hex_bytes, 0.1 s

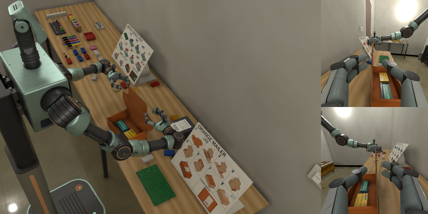R 18 1150 1148, -59 0 80, 80 -1 59, 33, tips 0 -25 145, 12 25 147, -12 24 147. L -149 1150 1369, 60 0 -80, -80 1 -60, 33, tips 0 25 145, 12 -24 146, -12 -24 146. Base. Camera 2158, 4 69 72, 100 -6 0

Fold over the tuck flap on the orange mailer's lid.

7FF80384680E800803D0480080080080080080080080080080080284D800800800CFD800800800800800800800800800800800800
